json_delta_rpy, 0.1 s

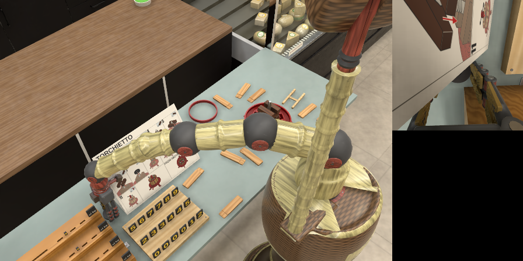R 601 580 22, -1 7 -100, -100 -7 0, 56. Base. Camera -261 724 1415, 52 -38 -76, -64 -76 -5

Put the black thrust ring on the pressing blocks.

{"arm": {"grip": 0.32}}
